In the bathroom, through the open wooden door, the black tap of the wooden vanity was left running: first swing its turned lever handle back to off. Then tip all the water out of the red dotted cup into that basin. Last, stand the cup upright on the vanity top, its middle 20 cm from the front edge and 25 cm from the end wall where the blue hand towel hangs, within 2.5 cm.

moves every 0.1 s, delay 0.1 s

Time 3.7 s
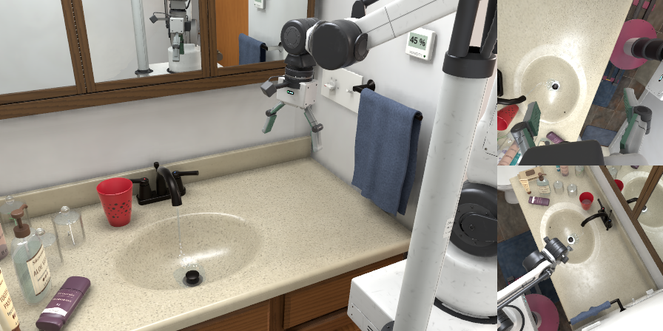C528 R529616508493600499577505437126e614503427

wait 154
R493501505501498504500
R485502511502495509488
R474504520504492516500
R465505526508489520465
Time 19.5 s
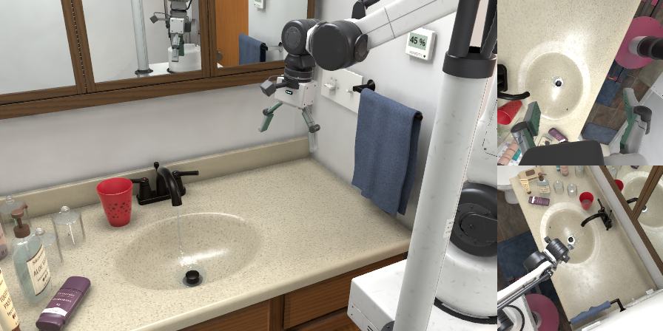C528 R525617510487599500579510439123e613503427

R460506531513487522500
R458505533518487522463
R458505533523487519500
R459504532526487516464
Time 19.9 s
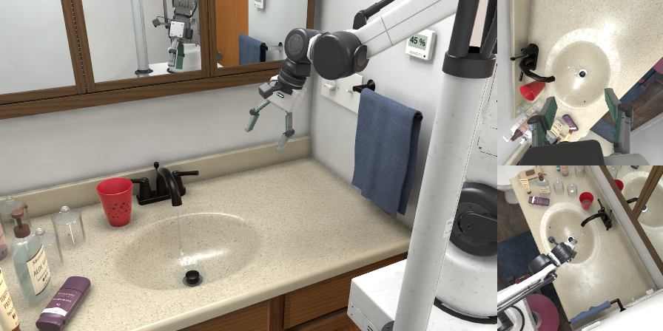C528 R512619521462592511581539456075e609503431

R459505531529487511500
R461505532530487508465
R461505531531488503500
R462505531531488500471
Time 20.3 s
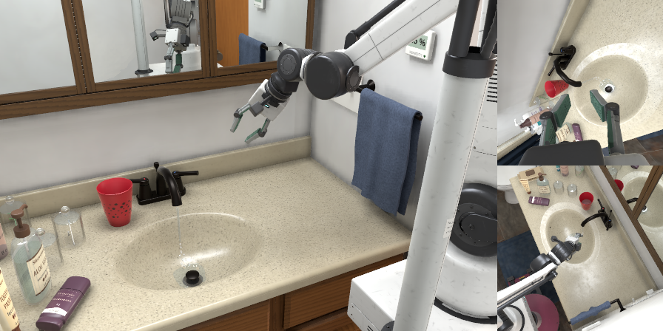C528 R497621532447578533579560486030e603503438

R462504530531488496500
R463505529530488492482
R464505529529489489500
R464505529528489486500
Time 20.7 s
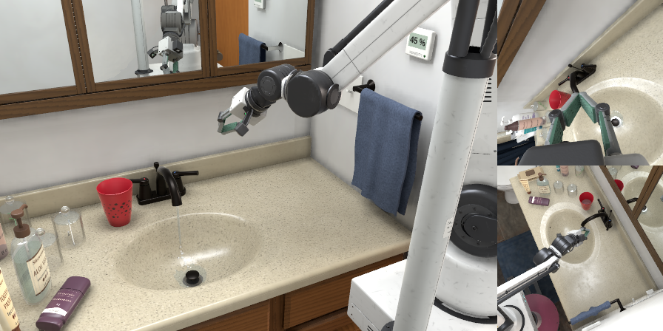C528 R484622543445565552582554520000e592506447

R464505529526489484500
R464505529524490482500
R466505527522490480500
R469505525519491480500
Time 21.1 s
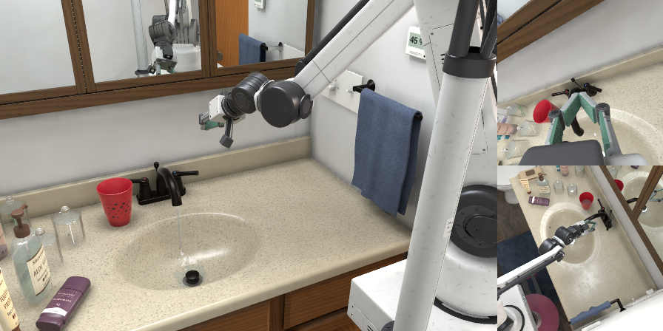C528 R471624553449558564586527544000e579511455

R475504520514493483500
R482503514510495488500
R490501508505497493500
hold
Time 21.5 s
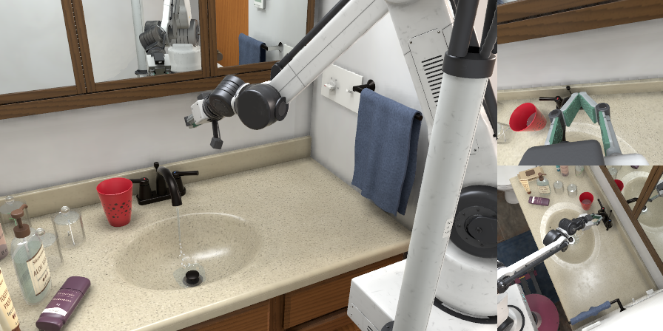C528 R463626560454556569584502554000e569516460

hold
hold
hold
hold
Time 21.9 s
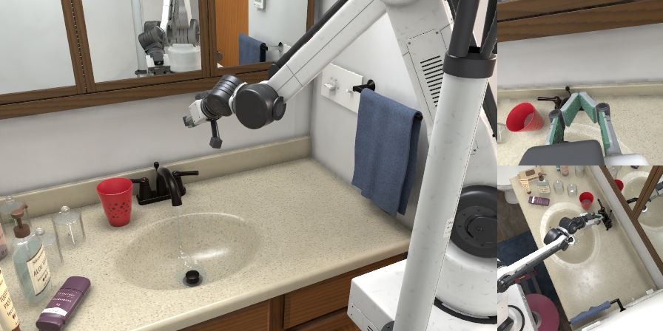C528 R462626560455556569584500555000e568516461

hold
R500501500
R500505500e500505500
R500512500e500512500
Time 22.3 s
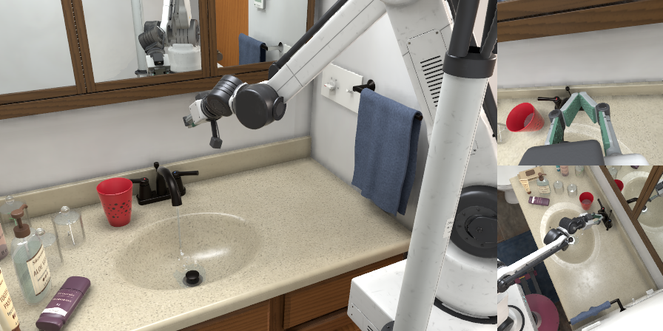C528 R462626560455556569584500555000e568516461

R500519500e500519500
R500525500e499524501
R500531500e497527502
R500530500e497527502
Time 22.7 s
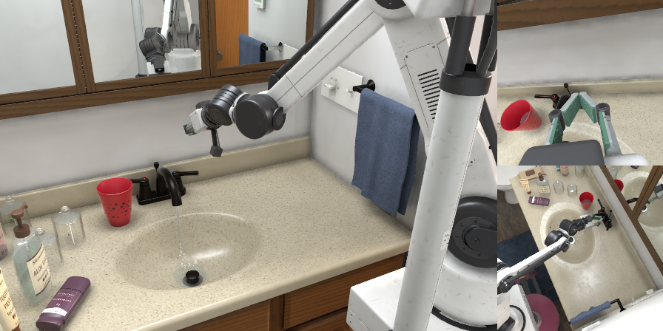C528 R462633560455556569584500555000e568522461

R500527500e499526501
R501526500e500526500
R501526500e500526500
R500527500e499526500
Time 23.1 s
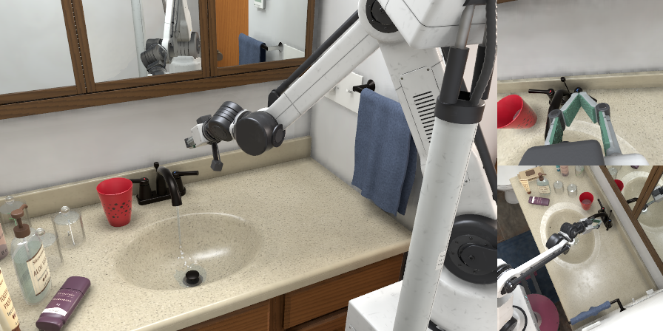C528 R462642560455556570584500555000e567531461

R500524500e500525500
R500525500e500525500
R500525500e500525500
R500525500e500525500
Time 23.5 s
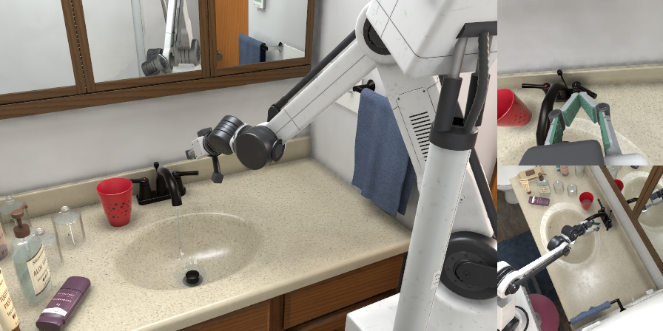C528 R462652560455556569584500555000e567540461

R500524500e500525500
R500525500e500526500
R500524500e501526499
R500520500e503524497
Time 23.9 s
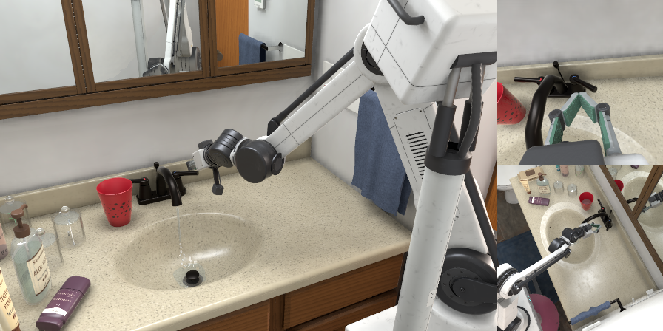C528 R462661560455556569584500555000e567549461

R500513500e503517498
hold
hold
R500501500
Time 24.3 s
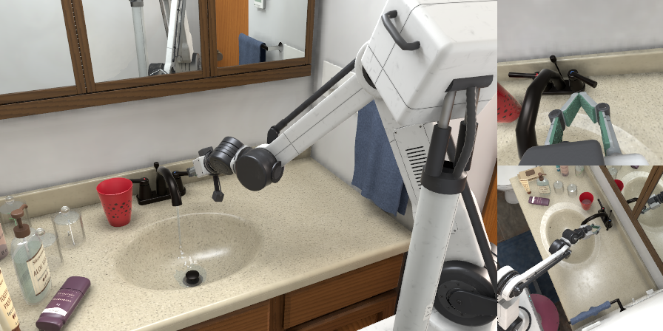C528 R462665560455556569584500555000e568556460

hold
hold
hold
hold
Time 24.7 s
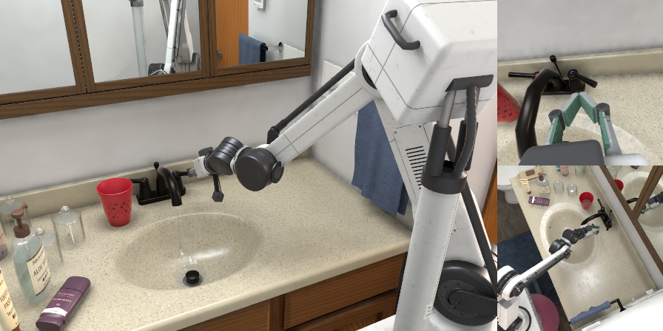C528 R462666560455556569584500555000e568556460

hold
hold
hold
hold
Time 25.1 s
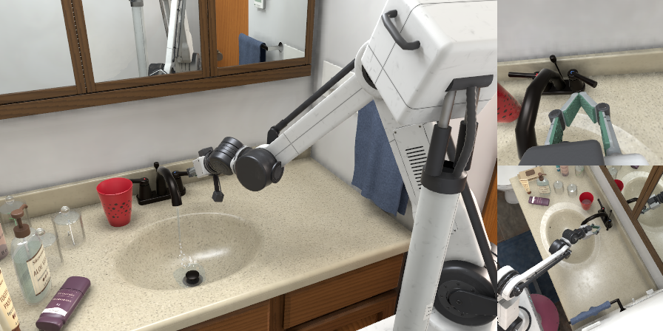C528 R462666560455556569584500555000e568556460

hold
hold
hold
hold
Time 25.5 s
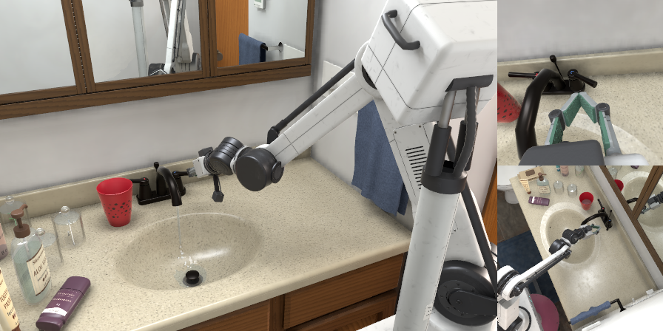C528 R462666560455556569584500555000e568556460

hold
hold
hold
hold
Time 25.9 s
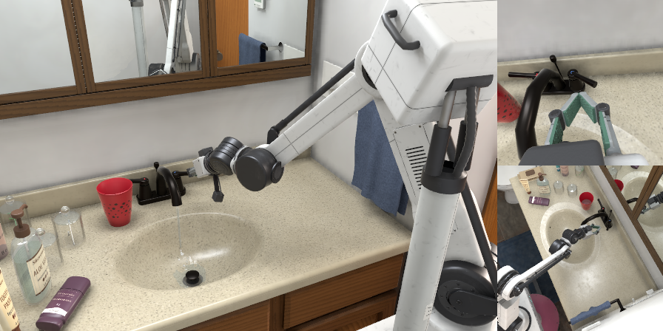C528 R462666560455556569584500555000e568556460

hold
hold
hold
hold
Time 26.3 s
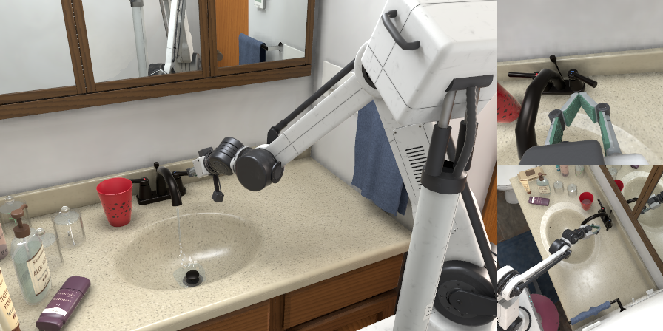C528 R462666560455556569584500555000e568556460

hold
hold
hold
hold
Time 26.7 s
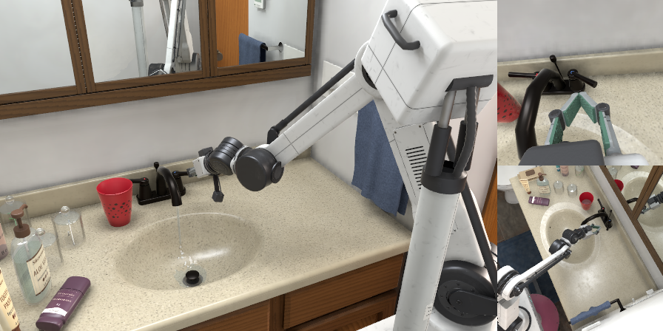C528 R462666560455556569584500555000e568556461

hold
hold
hold
hold
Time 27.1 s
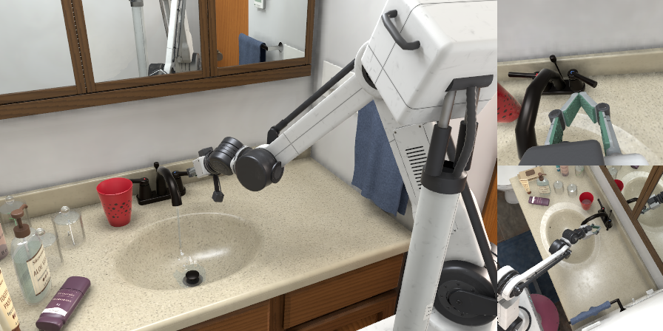C528 R462666560455556569584500555000e568556461

hold
hold
hold
hold
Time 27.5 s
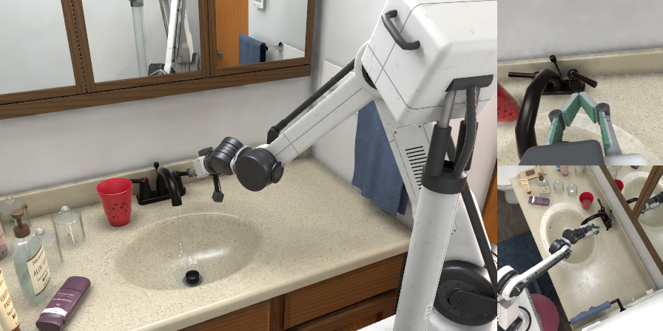C528 R462666560455556569584500555000e568556461

hold
hold
hold
hold
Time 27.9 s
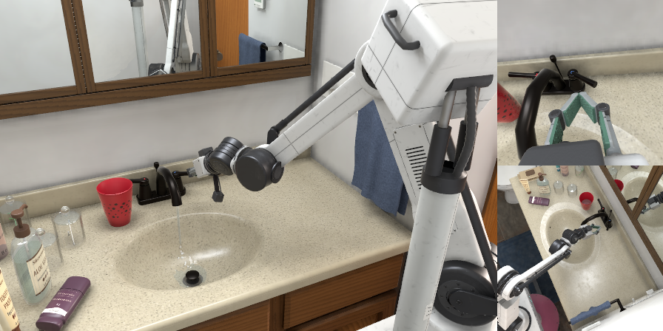C528 R462666560455556569584500555000e568556461

hold
hold
hold
hold
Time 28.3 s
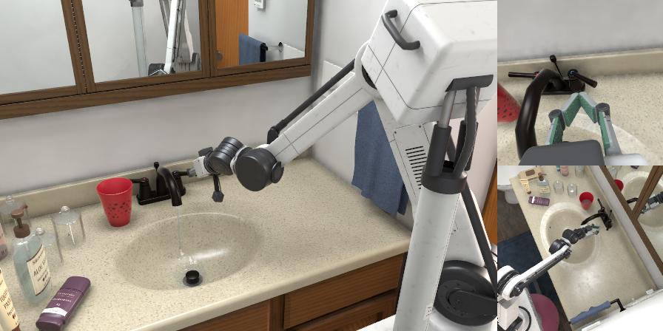C528 R462666560455556569584500555000e568556461

hold
R497508505
R493516512501500500500
R489523519
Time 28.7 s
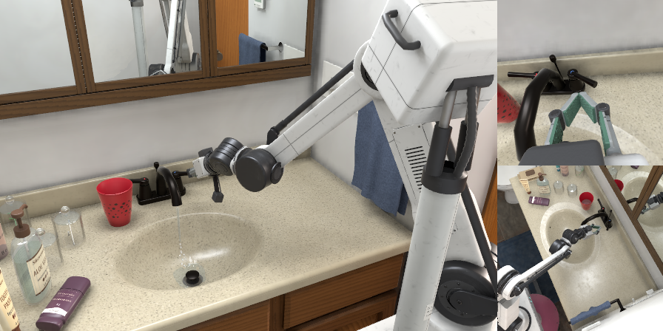C528 R462667561455556570584500555000e568556461

R488524523
R492518524
R497511524
R502504522
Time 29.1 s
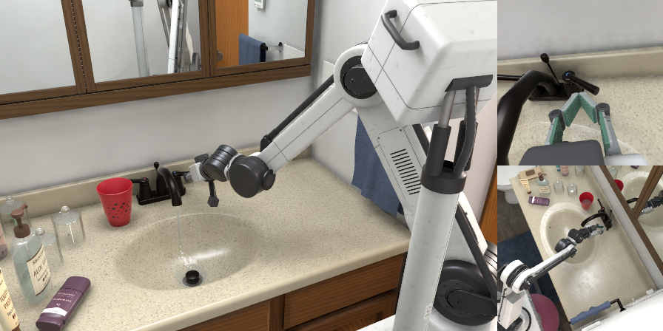C528 R458675569455555570584500554000e561562468

R505501522
R505501523
R504501522
R503500520
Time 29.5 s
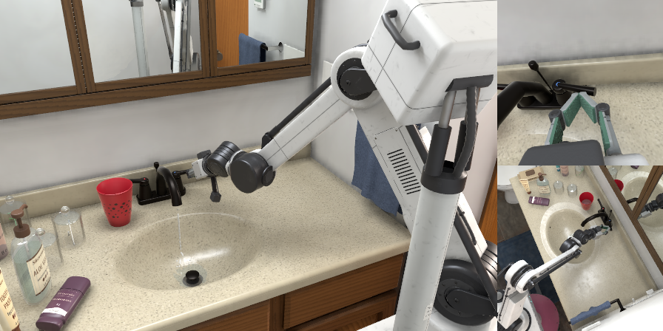C528 R459675576455555570584500555000e560564472

R501500516
hold
R499501505
hold
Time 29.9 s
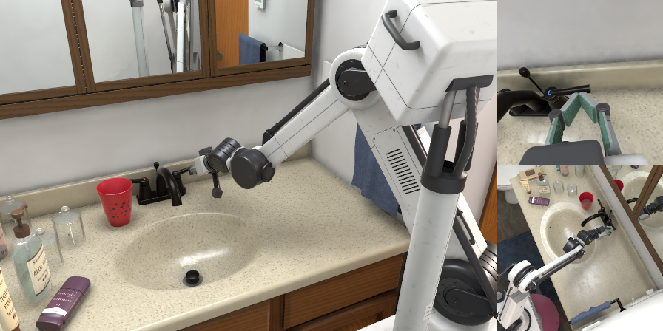C528 R460675581455556570584500555000e560566474

R499500502
hold
R499498501
R497493496500499500500
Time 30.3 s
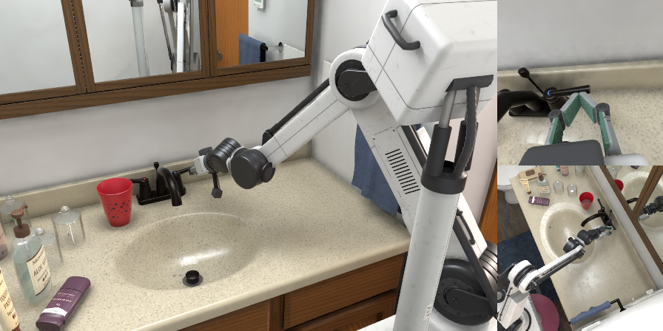C528 R460675582455556570584500555000e560566475

R493484491500497500500
R488472484500495500500
R483462479500494500500
R478455475500492501500
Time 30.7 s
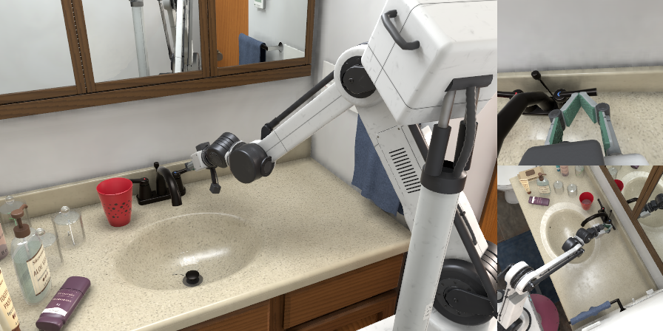C528 R457669578452556568582499558000e562564472

R474453472500491501529
R471456469501490501500
R468462464501490500540
R465472459501489500540
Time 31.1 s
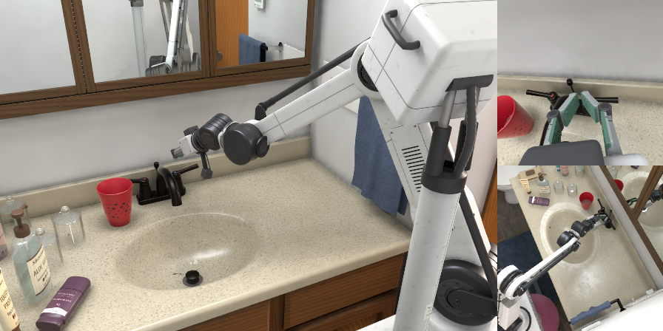C528 R448653568445556562575500566013e567558464

R463482455500489500540
R463492451500489501540
R464500449500488501540
R467510449500488501540
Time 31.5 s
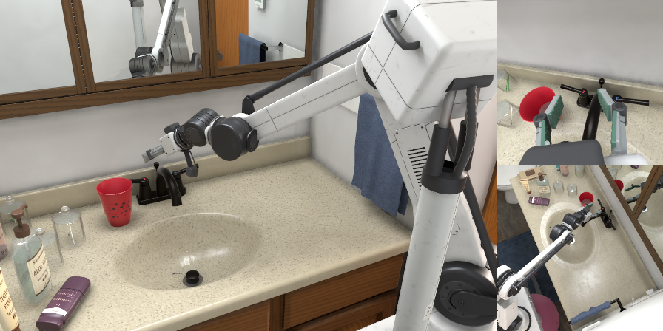C528 R435647552438556555566499575069e568555458

R470518451500487500540
R478529457500488500500
R487536465500488500500
R496534477499491500500
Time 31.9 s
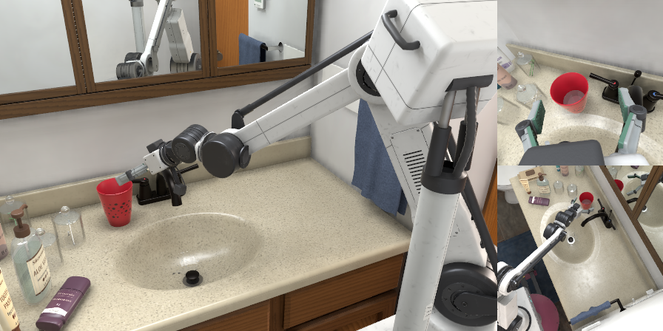C528 R426654535430555546554499584116e564557455

R501527487499494500500
R502515494
hold
hold
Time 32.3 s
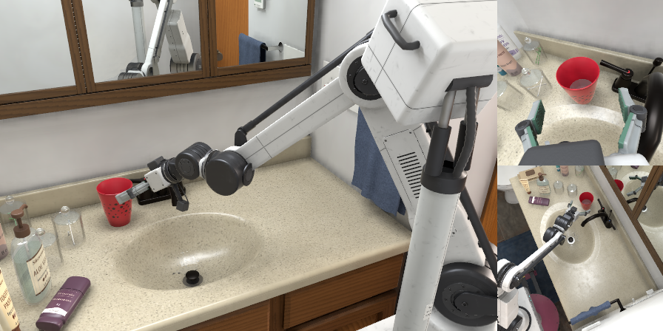C528 R425662530427555541548500587116e560559457

R500501500
hold
R499501501
R494505504
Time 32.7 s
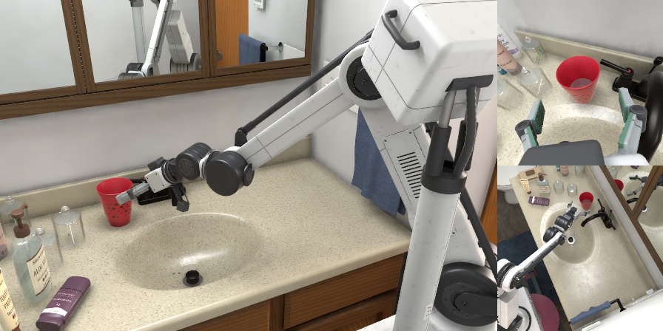C528 R426663530427555540548500588116e560559457

R486510508
R477518513
R471522516
R469524517
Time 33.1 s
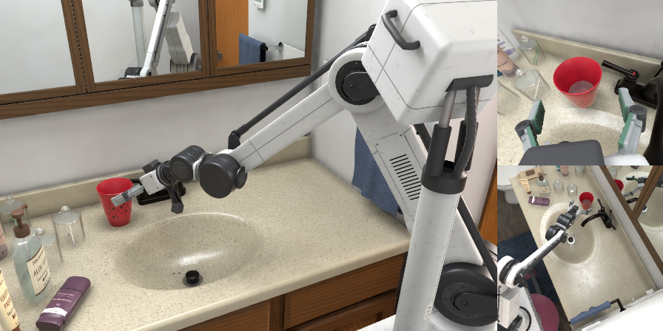C528 R420667533427555540548500588116e556562459

R470523516
R474520514
R478517512
R483513510
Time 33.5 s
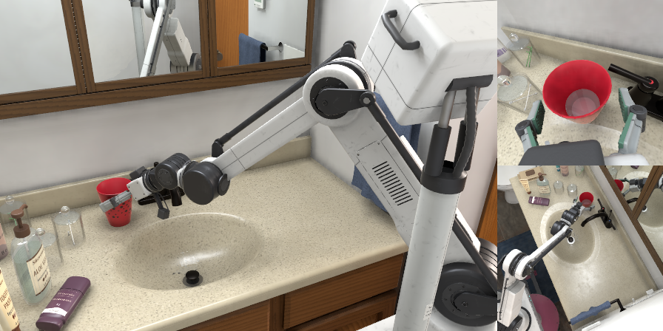C528 R410675539427555540548500588116e546571465

R486511507
R492507505
R496503502
hold
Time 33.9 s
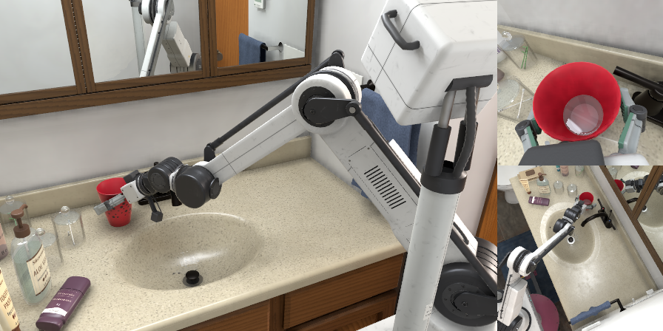C528 R405678541427555540548500588116e541576467

R500499500500500500460
R500500500500500500460
R500500500500500500460
R500500500500500500463
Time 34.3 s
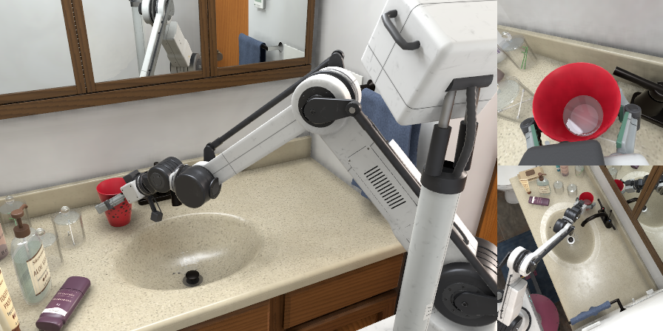C528 R405678541427555540548500588097e541576467

hold
R500500500
hold
hold
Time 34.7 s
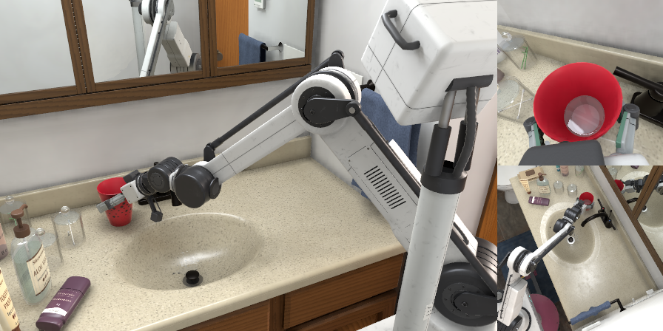C528 R405678541427555540548500588093e541576467

R504493496500498500500
R509487491500496500500
R519480482500491500500
R527478474500487500500
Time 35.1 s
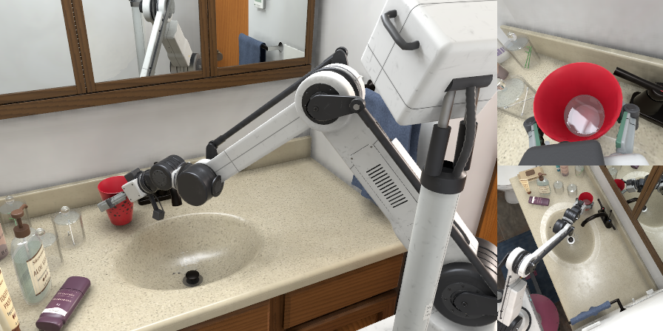C528 R407675539426555538546500589093e543574467

R536478468500484500500
R542479465500483500500
R546481466500483500500
R548482468500484500500
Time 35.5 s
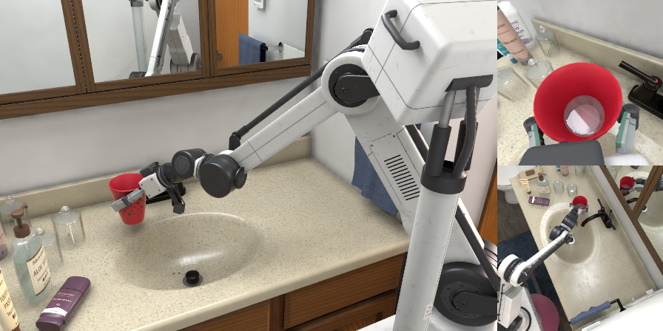C528 R420668528420555524528500596093e554564463

R551484473500485500500
R554487476501487500500
R557491482502490500500
R558496488503493500500
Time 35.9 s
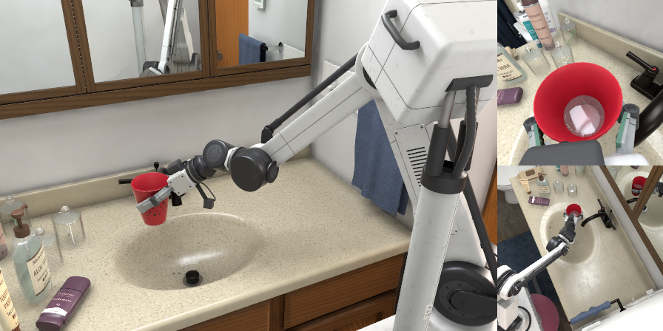C528 R438663519417555510512499599093e568556458

R558503499505497499500
R555510509506501499500
R548516519508504498500
R539519525509506498500
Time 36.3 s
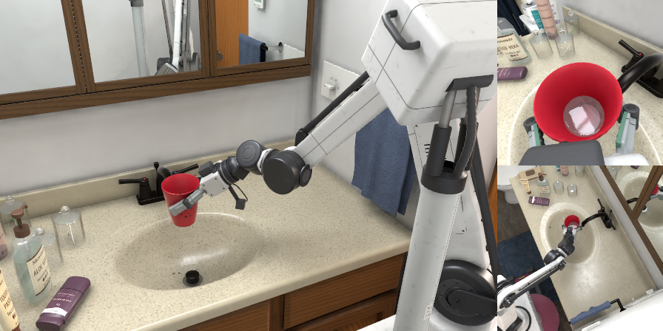C528 R458664519417555511509493599093e579551455

R527518525508505498500
R517515520506504498500
R509509512
hold
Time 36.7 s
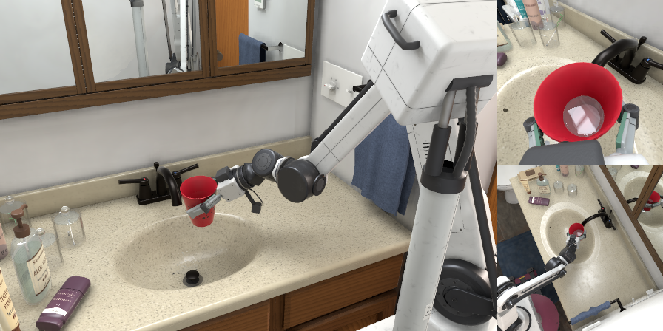C528 R467670527419555521514484598093e580551457

hold
hold
hold
R500501500504499499500
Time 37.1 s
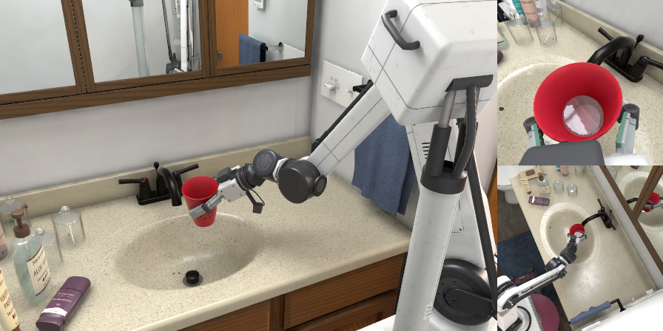C528 R468671528420555522514483597093e580551458

R500502500508498498500
R500504500513496497500
R500505501516495495500
R500506501519494494500
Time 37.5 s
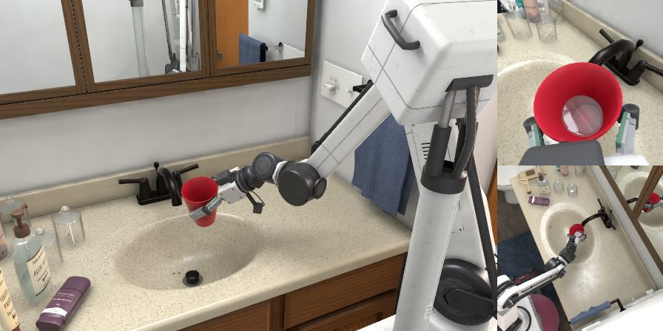C528 R468672528420555525511472595093e579551458

R500506501520494494500
R500505500521494493500
R501505500521494493500
R501504500521494493500
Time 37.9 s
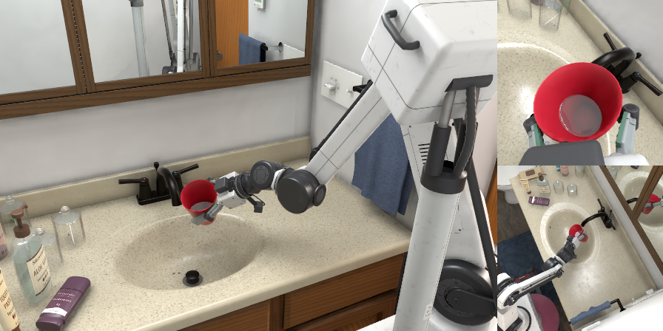C528 R468674528422554532501449586093e577552458

R501503501521494493500
R500502501520494493500
R500502501520495493500
R500502501519495493500
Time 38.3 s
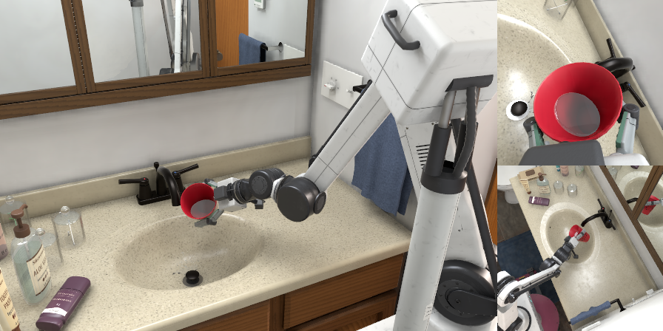C528 R468675528424551540490429570093e575553458

R500501500518496493500
R500500500517496494500
R500500500516497494500
R501500500515497494500
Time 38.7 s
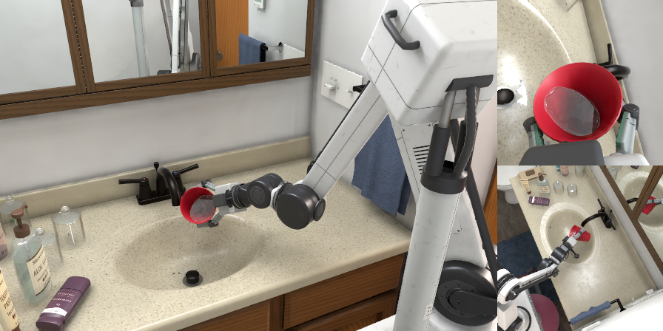C528 R468675528425547547480417552093e572554458

R500500500515497494500
R500499501515497494500
R500499501515498494500
R501499500515498494500
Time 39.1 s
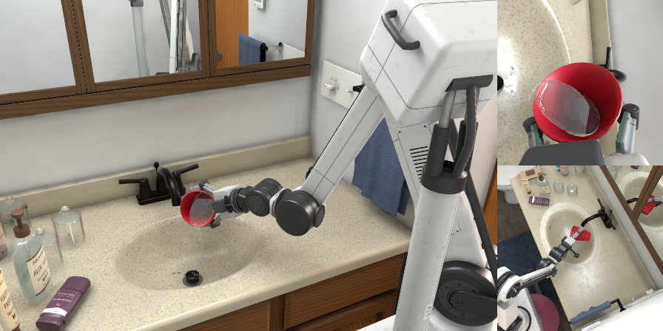C528 R468676529427544552473411537093e570555458

R501499500515498494500
R500499500515498493500
R500498500515499493500
R500497501515499493500
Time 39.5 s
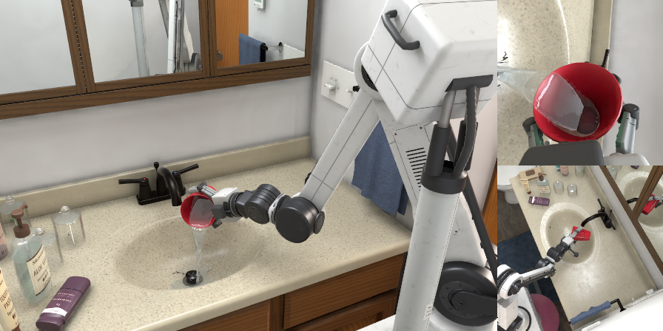C528 R468675529429539559464408517092e567556458

R500497501515499493500
R500497501516499492500
R500497500517500492500
R501496501518500491500
